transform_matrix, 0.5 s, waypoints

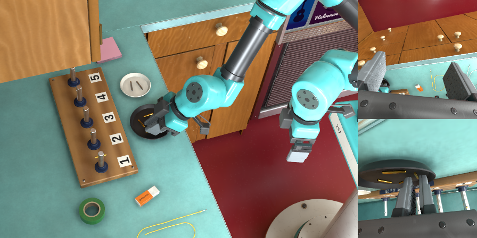R 736 -148 30, 62 -7 -78, 10 99 -1, 10. L 447 39 206, 0 0 -100, 22 98 0, 94. Camera 934 669 1301, -18 -54 -82, -98 19 8
right matrix: -0.778 0.103 0.620 0.736 0.076 0.995 -0.069 -0.148 -0.624 -0.007 -0.781 0.030; gripper: 0.010
left matrix: -0.976 0.216 0.000 0.447 0.216 0.976 0.000 0.039 0.000 0.000 -1.000 0.206; gripper: 0.094

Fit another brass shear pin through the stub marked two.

right matrix: -0.783 0.102 0.614 0.736 0.074 0.995 -0.070 -0.148 -0.618 -0.009 -0.786 0.025; gripper: 0.000
